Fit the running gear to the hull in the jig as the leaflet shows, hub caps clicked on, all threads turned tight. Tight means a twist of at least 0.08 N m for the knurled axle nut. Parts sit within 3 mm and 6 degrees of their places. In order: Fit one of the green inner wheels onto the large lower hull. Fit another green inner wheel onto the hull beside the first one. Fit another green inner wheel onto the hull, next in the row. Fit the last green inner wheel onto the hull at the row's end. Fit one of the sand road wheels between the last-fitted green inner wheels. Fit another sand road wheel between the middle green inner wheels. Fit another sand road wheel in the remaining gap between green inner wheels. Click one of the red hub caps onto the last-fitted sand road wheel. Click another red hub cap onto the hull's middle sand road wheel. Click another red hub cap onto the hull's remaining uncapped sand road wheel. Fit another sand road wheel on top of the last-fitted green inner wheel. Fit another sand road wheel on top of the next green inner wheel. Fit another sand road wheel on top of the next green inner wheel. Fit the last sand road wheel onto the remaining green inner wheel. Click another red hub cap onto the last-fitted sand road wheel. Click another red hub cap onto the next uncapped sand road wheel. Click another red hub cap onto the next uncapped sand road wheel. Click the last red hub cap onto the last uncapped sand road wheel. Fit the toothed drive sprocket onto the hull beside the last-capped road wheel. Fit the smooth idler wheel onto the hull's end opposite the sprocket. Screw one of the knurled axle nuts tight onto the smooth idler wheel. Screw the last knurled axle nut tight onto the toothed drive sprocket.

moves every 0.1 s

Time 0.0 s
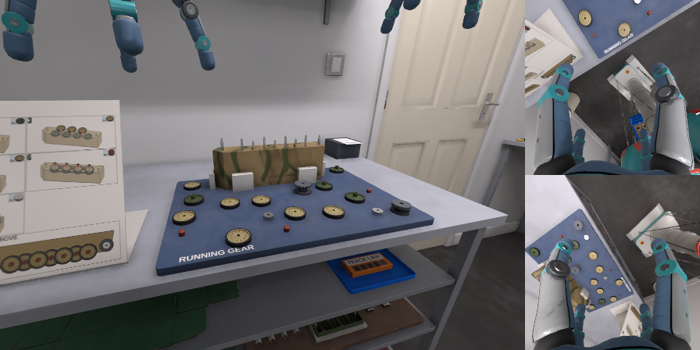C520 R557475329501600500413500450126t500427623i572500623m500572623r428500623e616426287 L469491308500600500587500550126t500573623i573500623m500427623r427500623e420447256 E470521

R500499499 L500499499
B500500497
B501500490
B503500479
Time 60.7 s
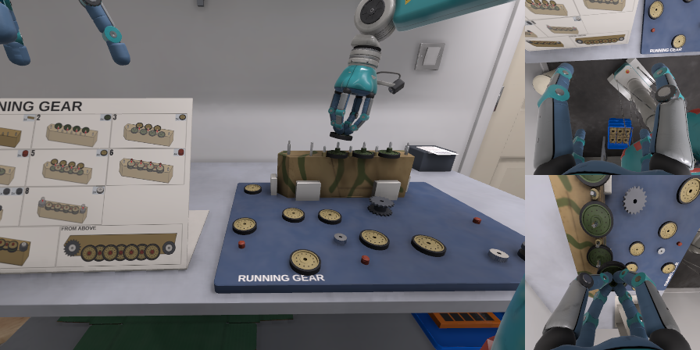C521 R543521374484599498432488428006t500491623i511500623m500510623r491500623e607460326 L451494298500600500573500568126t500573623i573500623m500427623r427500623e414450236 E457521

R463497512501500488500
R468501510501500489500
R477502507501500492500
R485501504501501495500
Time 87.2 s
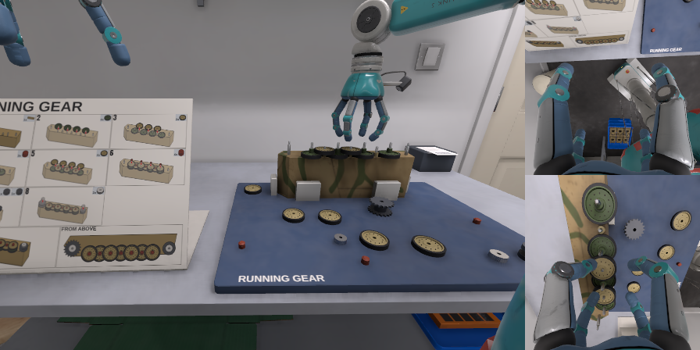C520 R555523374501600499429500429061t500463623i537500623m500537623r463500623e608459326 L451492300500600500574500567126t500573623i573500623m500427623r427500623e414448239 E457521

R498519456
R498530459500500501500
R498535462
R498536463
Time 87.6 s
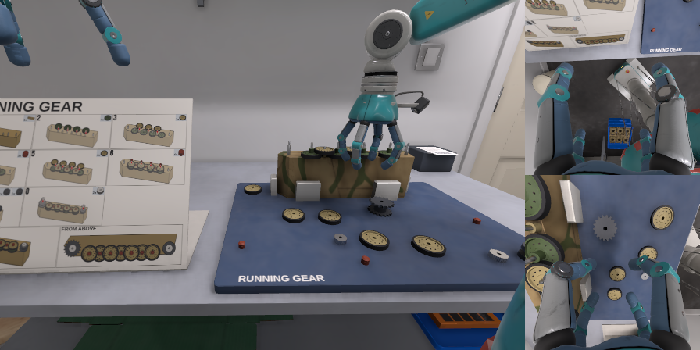C521 R552537355500600500430500428062t500462623i538500623m500538623r462500623e609454321 L451494298500600500573500568126t500573623i573500623m500427623r427500623e415450236 E457521

R498536463
R498535463
R498531467
R499527472
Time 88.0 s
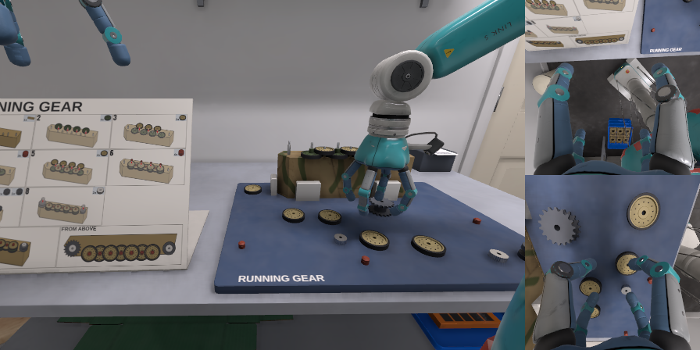C521 R551552339500600500430500428062t500462623i538500623m500538623r462500623e610459323 L451494298500600500573500568126t500573623i573500623m500427623r427500623e415450236 E457521

R499521480
R500515487
R500509494
R500504498
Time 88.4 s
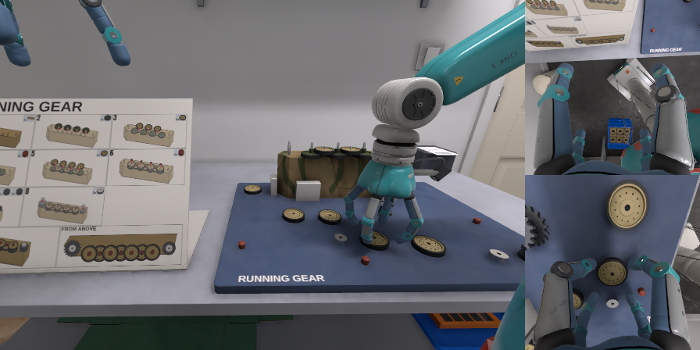C521 R551560333500600500430500428062t500462623i538500623m500538623r462500623e611465324 L451494297500600500573500568126t500573623i573500623m500427623r427500623e415450236 E457521

hold
R501500500
hold
hold
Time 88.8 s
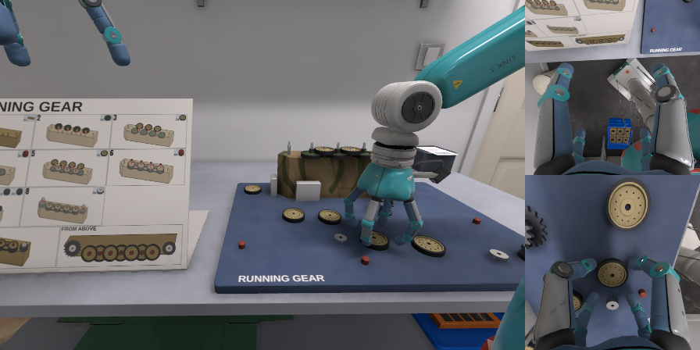C521 R551561333500600500430500428062t500462623i538500623m500538623r462500623e611466324 L451494298500600500573500568126t500573623i573500623m500427623r427500623e415450236 E457521

hold
R500500499
R501502499
R501504500
R501504500
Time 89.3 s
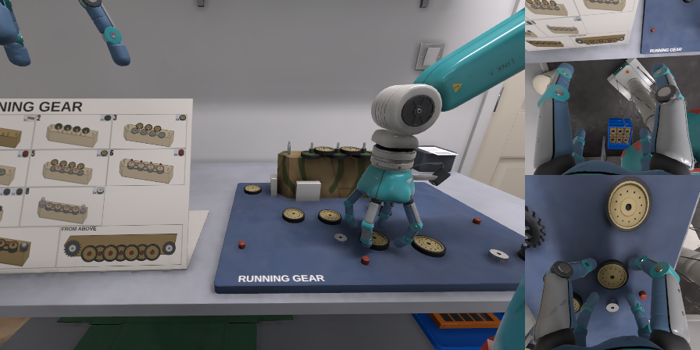C521 R551562333500600500430500428062t500462623i538500623m500538623r462500623e611467324 L451494298500600500573500568126t500573623i573500623m500427623r427500623e415450236 E457521

R501503499
R501503499
R501503500
R501503500
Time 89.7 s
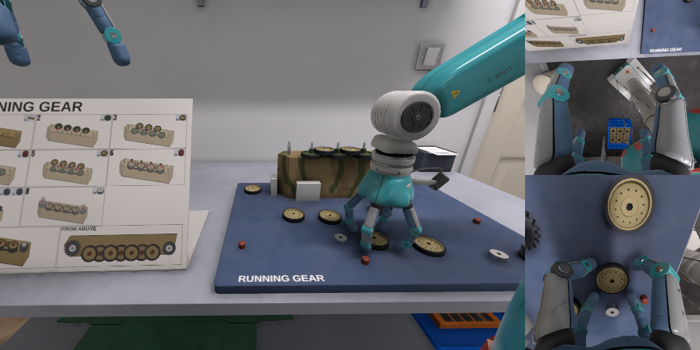C521 R551563333500600500430500428062t500462623i538500623m500538623r462500623e611469325 L451494298500600500573500568126t500573623i573500623m500427623r427500623e415450236 E457521

R501504500500500499500
R501503499
R500499499500500500500
hold
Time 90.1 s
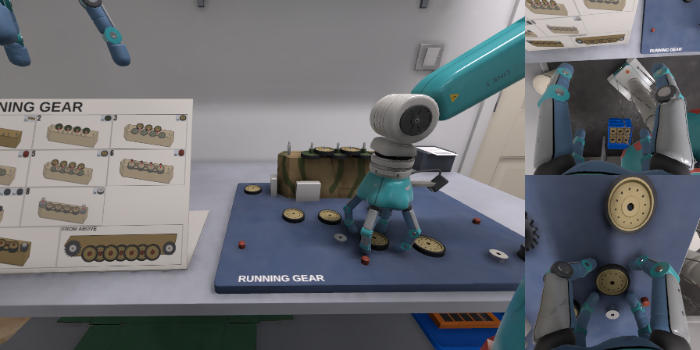C521 R552564333500600500430500428062t500462623i538500623m500538623r462500623e611470325 L451494298500600500573500568126t500573623i573500623m500427623r427500623e415450236 E457521

R500499500
hold
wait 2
Rt500505500i496500500m500495500r504500500
Rr505500500
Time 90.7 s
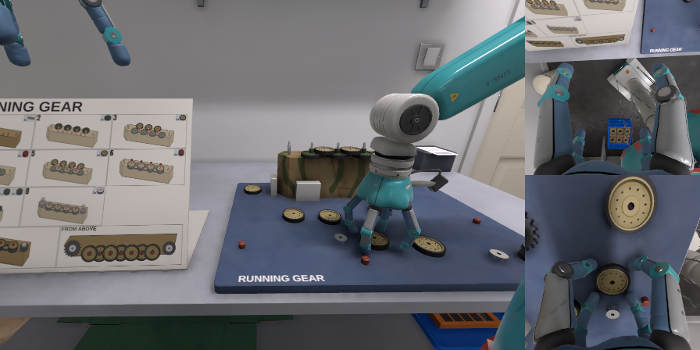C521 R551564333500600500430500428058t500465623i536500623m500536623r463500623e611470325 L451494298500600500573500568126t500573623i573500623m500427623r427500623e415450236 E457521

R501498499t500505500i496500500m500495500
Rt500505500i496500500m500495500r505500500
Rt500505500i496500500m500495500r505500500
Rt500505500i496500500m500495500r505500500
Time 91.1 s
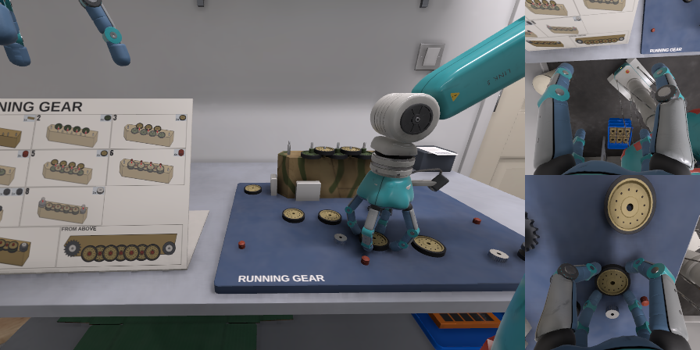C521 R552564333500600500430500428047t500470623i532500623m500531623r469500623e611469325 L451494298500600500573500568126t500573623i573500623m500427623r427500623e415450236 E457521

Rt500505500i496500500m500495500r505500500
Rt500499500i496500500m500500499r499500500
Rt500499500i499500501r499500500
Rt500506498i495500499m500493498r507500498
Rt500511496i489500496m500487496r513500496
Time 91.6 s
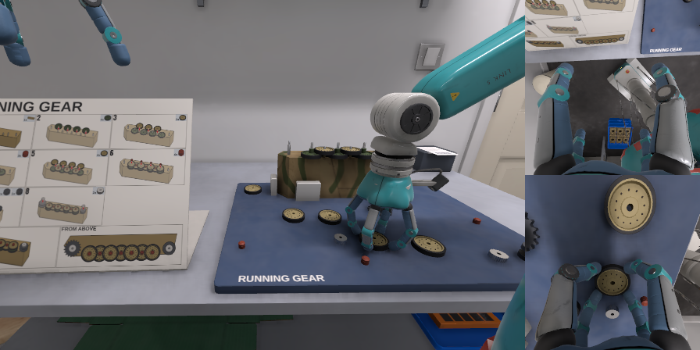C521 R552564333500600500430500428046t500471623i529500623m500531623r469500623e611469325 L451494298500600500573500568126t500573623i573500623m500427623r427500623e415450236 E457521

Rt500513495i485500494m500483494r517500494
Rt500512496m500483495r516500495
hold
hold
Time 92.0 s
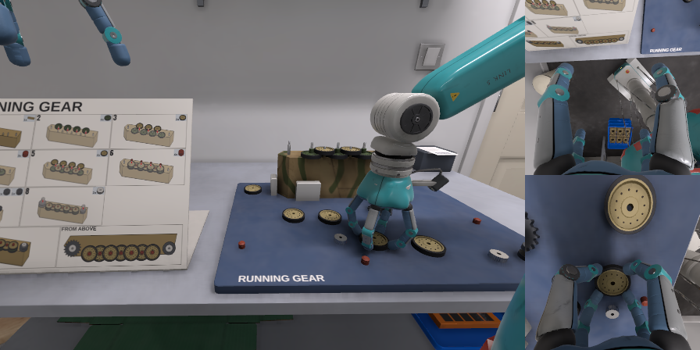C521 R552564333500600500430500428043t500473623i528500622m500529623r471500623e611469325 L451494298500600500573500568126t500573623i573500623m500427623r427500623e415450236 E457521

hold
hold
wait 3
R501494500
R501487502
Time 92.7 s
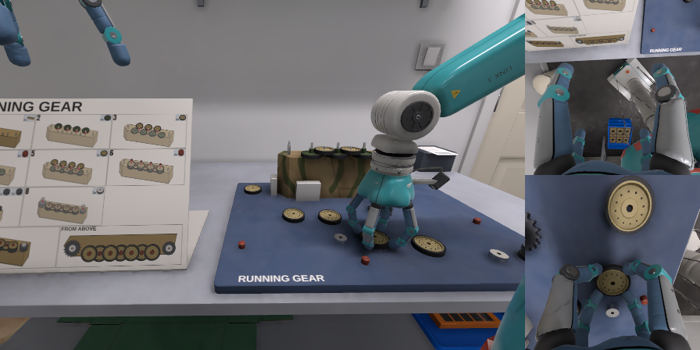C521 R552563333500600500430500428043t500473623i528500622m500529623r471500623e611468325 L451494298500600500573500568126t500573623i573500623m500427623r427500623e415450236 E457521

R503479509
R507473516
R511469526
R514466534
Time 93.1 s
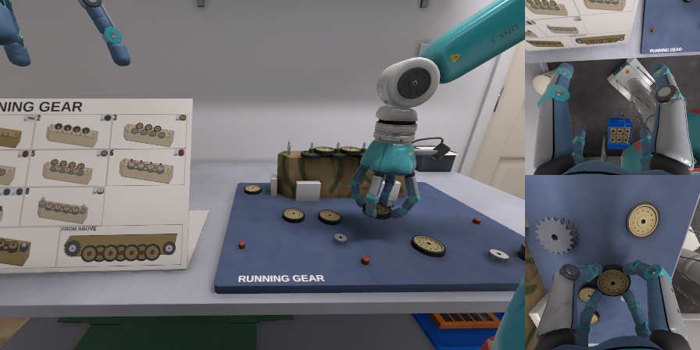C521 R554553340500600500430500428043t500473623i528500622m500529623r471500623e610457321 L451494298500600500573500568126t500573623i573500623m500427623r427500623e415450236 E457521

R515465537
R515465537
R515466537
R515466537
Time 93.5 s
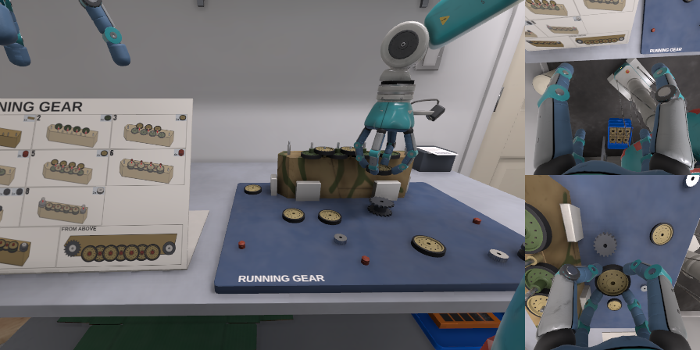C521 R562536359500600499430499428043t500473623i528500622m500529623r471500623e609448317 L451494298500600500573500568126t500573623i573500623m500427623r427500623e415450236 E457521

R515467537
R516469536
R514479534i487501496m501483494r515501495
R512492529
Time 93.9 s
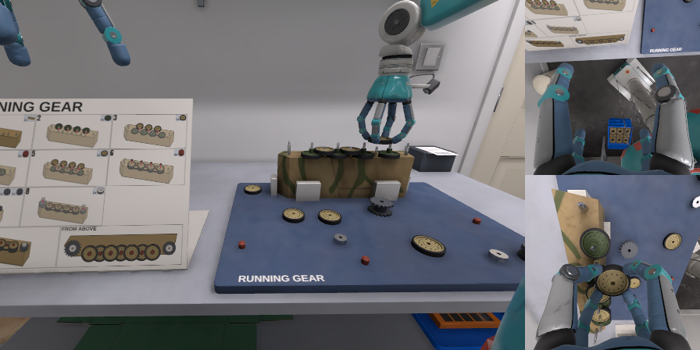C521 R567526374500600499431499428043t500473623i528500623m500529623r471500623e609450319 L451494298500600500573500568126t500573623i573500623m500427623r427500623e415450236 E457521

R509500522
R507503513
R503504505
R501504501
